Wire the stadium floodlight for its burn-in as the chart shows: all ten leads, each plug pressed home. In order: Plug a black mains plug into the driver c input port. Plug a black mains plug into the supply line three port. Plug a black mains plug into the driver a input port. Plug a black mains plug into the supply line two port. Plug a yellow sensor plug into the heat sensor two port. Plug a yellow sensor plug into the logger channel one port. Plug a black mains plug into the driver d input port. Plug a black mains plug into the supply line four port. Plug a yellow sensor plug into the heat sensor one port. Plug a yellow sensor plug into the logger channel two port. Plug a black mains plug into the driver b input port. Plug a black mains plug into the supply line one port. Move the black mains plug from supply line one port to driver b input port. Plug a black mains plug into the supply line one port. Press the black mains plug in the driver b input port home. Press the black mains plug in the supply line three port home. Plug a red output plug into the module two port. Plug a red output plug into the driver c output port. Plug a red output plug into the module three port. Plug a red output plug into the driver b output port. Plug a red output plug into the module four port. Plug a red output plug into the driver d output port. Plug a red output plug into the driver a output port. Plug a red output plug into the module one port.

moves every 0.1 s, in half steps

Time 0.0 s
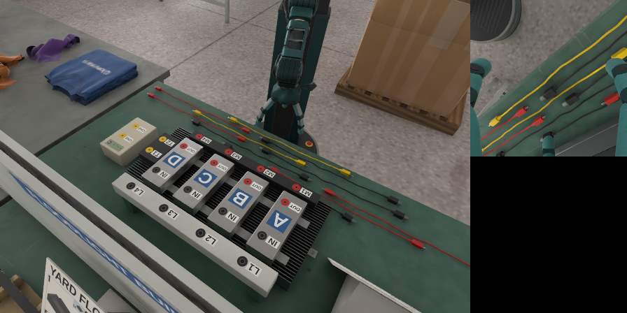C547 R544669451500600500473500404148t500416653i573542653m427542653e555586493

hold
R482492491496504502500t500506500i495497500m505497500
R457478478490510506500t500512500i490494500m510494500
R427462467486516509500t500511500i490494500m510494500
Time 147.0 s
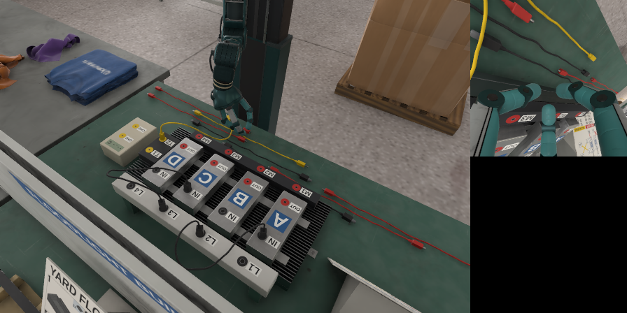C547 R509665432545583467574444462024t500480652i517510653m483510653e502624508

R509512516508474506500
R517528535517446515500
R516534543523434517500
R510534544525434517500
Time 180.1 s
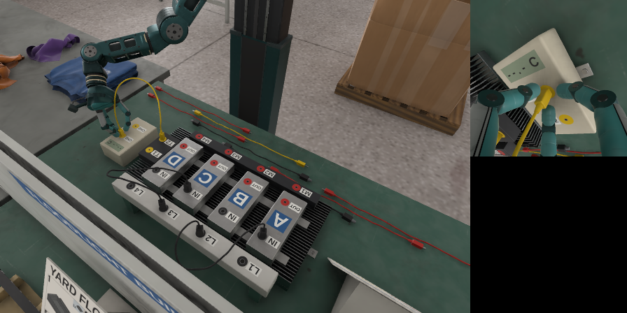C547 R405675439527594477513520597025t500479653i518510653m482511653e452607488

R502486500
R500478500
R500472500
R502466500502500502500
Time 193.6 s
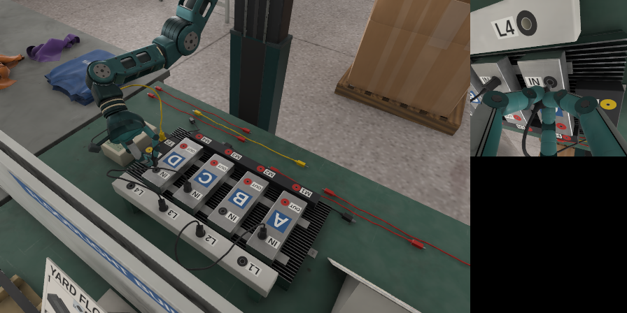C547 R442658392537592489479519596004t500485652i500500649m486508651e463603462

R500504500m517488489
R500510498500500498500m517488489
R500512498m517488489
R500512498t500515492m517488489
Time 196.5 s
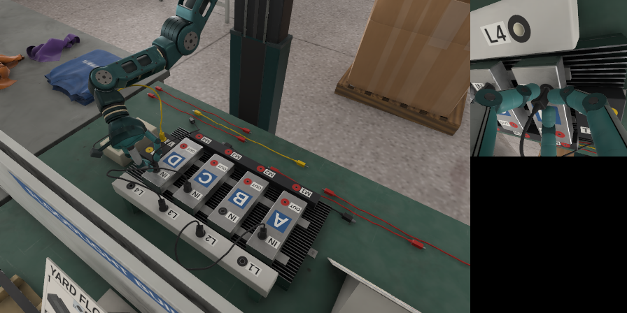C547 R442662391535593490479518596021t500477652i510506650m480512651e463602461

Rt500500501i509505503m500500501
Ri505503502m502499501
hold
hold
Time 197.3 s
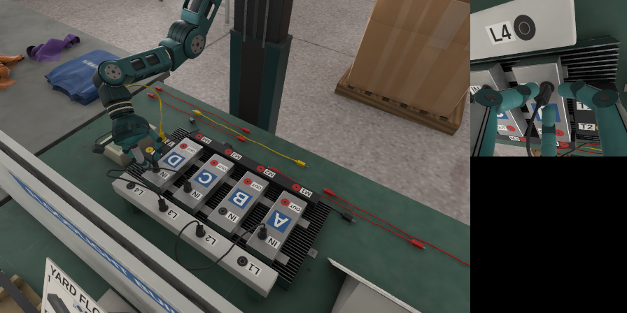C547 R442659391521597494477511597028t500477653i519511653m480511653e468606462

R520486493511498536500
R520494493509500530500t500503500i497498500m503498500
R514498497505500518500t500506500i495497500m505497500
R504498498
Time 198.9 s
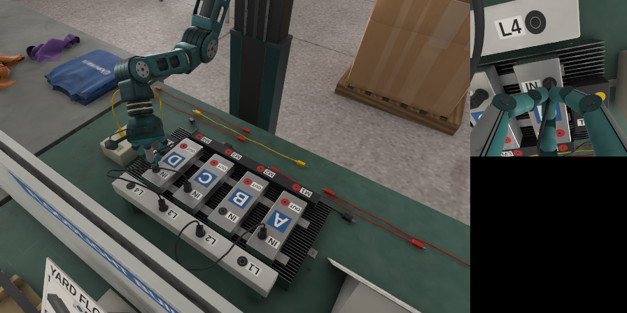C547 R446657390500600500475500597004t500491653i508505653m489506654e476609462

Ri487492492
Rt500512494i485492491m517490490
Rt500516491i481489487m522488486
R498504500t500523486i473484478m530483477
R500506500t500525484i471483476m532482475
R500510500
R500514500i471483475
R498514500
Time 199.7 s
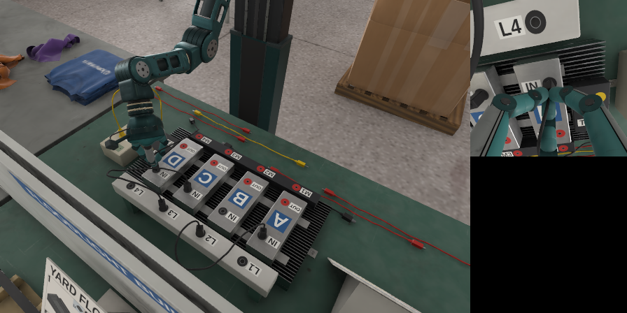C547 R446657390500600499475501597004t500491653i508505653m489506654e476609462

R498514500502500500500
hold
hold
R500524500t500528481i467481471m535480470
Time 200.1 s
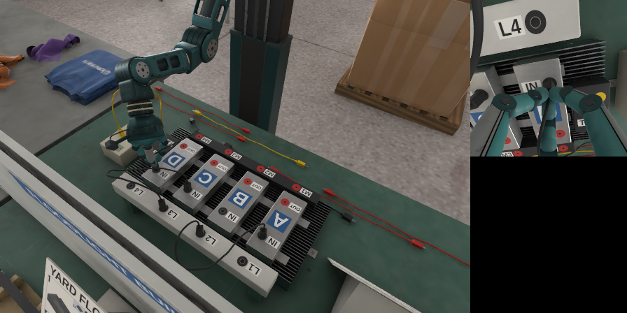C547 R446657390500600500475500597004t500491653i508505653m489506654e476609462

R500532500t500530479i465480467m538478466
R500536502i465480466m538478465
R500534500t500530478
R500534498
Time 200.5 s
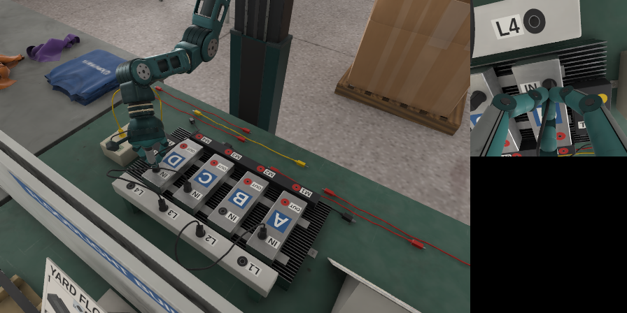C547 R446658390500600499475501597004t500491653i508505653m489506654e476609462

hold
hold
R500516498
R500502500
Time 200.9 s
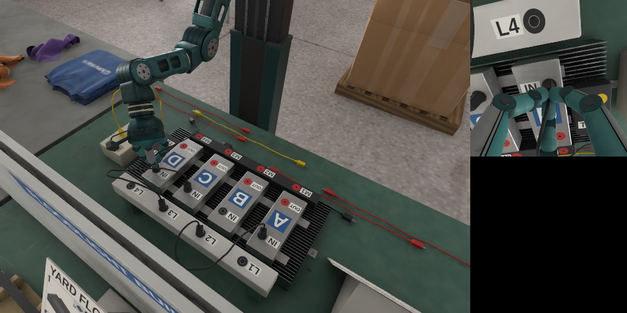C547 R446658390500600499475501597004t500491653i508505653m489506654e476609462

R500498500
R500496500
hold
Rt500528481i467481470m536479469
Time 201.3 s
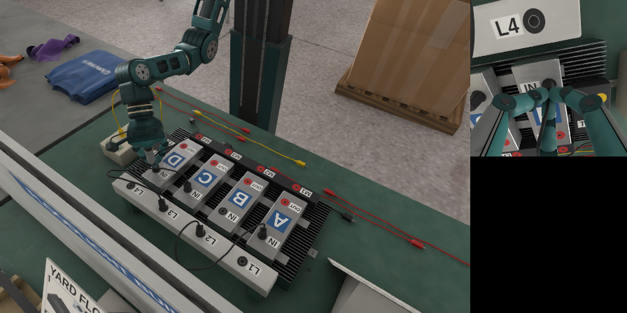C547 R446658390500600500475500597004t500491653i508505653m489506654e476609463

Rt500523486i473484478m530483477
hold
hold
hold
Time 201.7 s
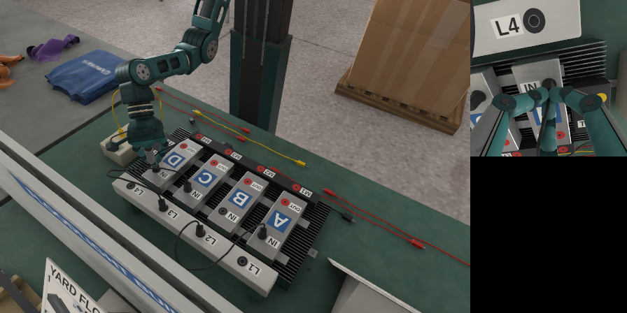C547 R446658390500600500475500597004t500491653i508505653m489506654e476609463

R500504500
R500512500t500522486
R500510500t500514490i481489485m521488484
R500506500t500499497i498499495m505497494
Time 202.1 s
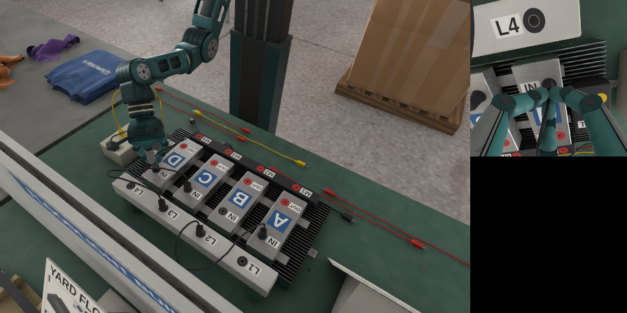C547 R446658390500600500475500597004t500491652i508505653m489506654e476609462

Rt500488499i510506499m493504498
Rt500486501i512507500m491505499
R500500500t500487502i513508502m490506501
Rt500495501i506504501m494504501
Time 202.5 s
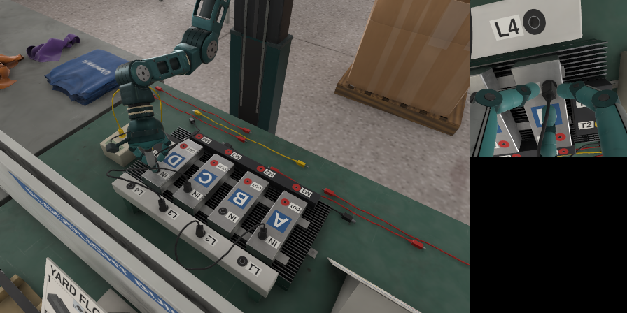C547 R446659390500600500475500597029t500477653i520511652m481511652e476609463

Rm498501500
Rt500501500i499500500
R500498500
R500492500
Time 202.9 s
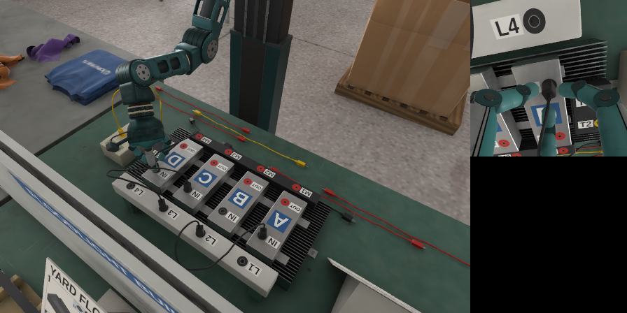C547 R446658390500600500475500597030t500477653i520512652m480512652e476609463

R500484500
R500476500
R500470500
R500466500
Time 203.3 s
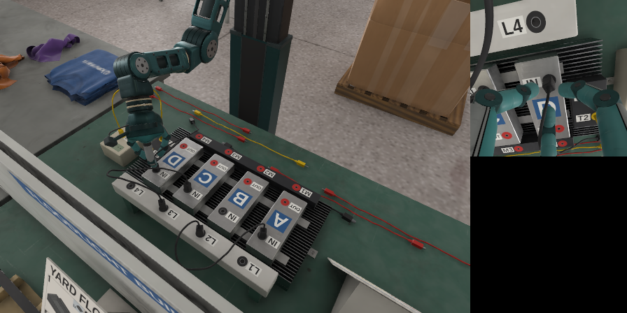C547 R446653390500600500475500597029t500477653i520511652m480512652e476609462

R500462500t500494500i505503500m495503501
R500456500t500488500i510506500m490506501
R500452500t500484500i514508500m485509500
R500448500t500483500i516509500m483510500
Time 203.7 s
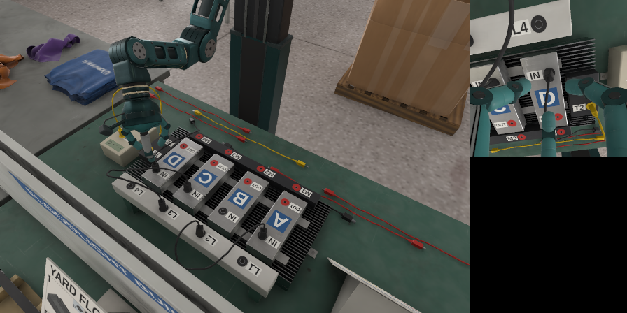C547 R446644390500600500475500597055t500464653i530517652m469518653e475608461

R500448500t500482500i516509500m484509500
R500444500t500487500i513507500m488507500
R500442500
R500444500
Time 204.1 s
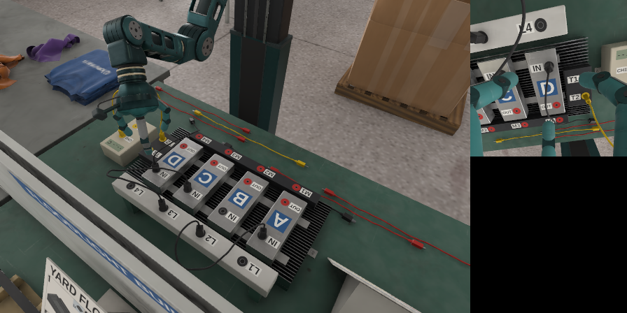C547 R446632390500600500475500597086t500449653i544526653m455526653e473605458

R500444500
R500444500
R500442500
R500446500
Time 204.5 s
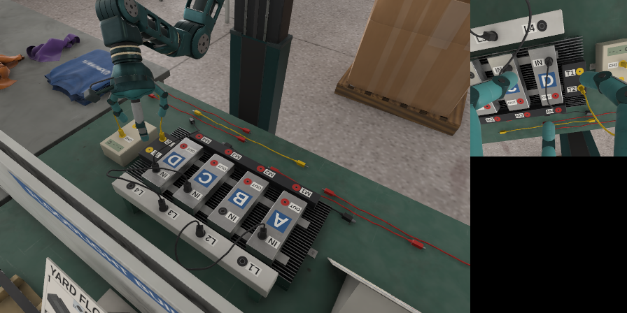C547 R446621390500600500475500597087t500448653i545526652m455526653e471601454

R498448500
R500454500
R500460500
R500466500
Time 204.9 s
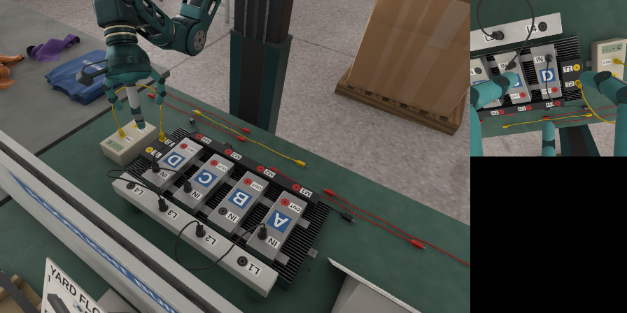C547 R446611390500600500475500597087t500448653i545526652m455526653e469597450

R500476500
hold
hold
R500500500
hold
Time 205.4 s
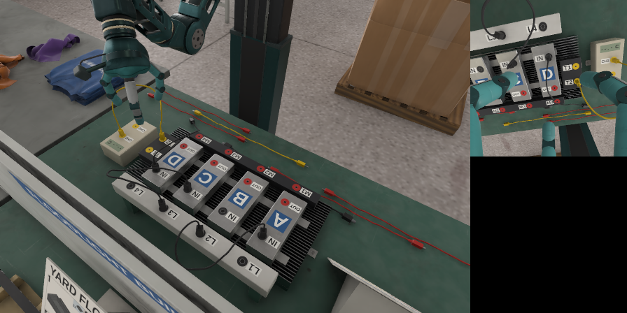C547 R446609390500600500475500597087t500448653i545526652m455526653e468595449

R506504500498494506500t500506500i495497500m505497500
R514510505495480518500t500511500i490494500m510494500
R524516509495466530500t500512500i490494500m510494500
R532522513494454540500t500512500i490494500m510494500
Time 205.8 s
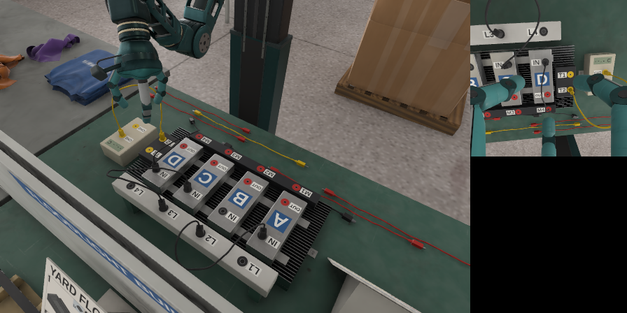C547 R448611391489599497463499593070t500458653i538522653m462522653e472599451

R533528517494448544500t500513500i489494500m511494500
R533532521496446546500t500513500i489494500m511494500
R529534525500444546500t500513500i489494500m511494500
R527536525502444546500t500506500i490494500m510494500
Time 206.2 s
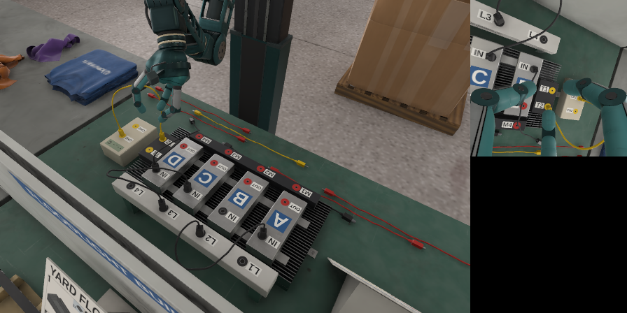C547 R454618396458589481430481569037t500475653i524514653m476514653e483609459

R525536525502442544500t500505500i495497500m505497500
R523536525504442544500t500502499i498499499m502499499
R521534523506442544500t500508498i493496497m507496497
R521534523508442544500t500501500i499499500m502499500
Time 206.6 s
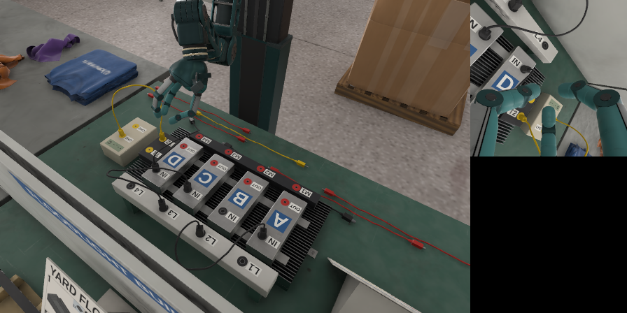C547 R458625400443573463418455535024t500481652i518510651m482510651e491618473

R521532521510442542500
R521530519512442541500
R521528515512442541500
R522528513514440541500t500499500
